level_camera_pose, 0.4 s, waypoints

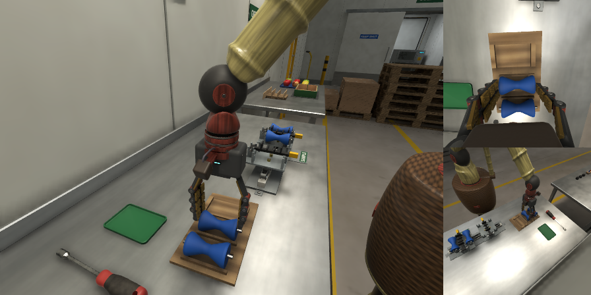R 5 348 370, 0 100 1, 94 0 -33, 86. Base. Camera 411, 1 44 90, 100 -3 0
R501587343500600501594500467086 B500500500

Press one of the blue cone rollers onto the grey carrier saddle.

R501586343500600501594500467076
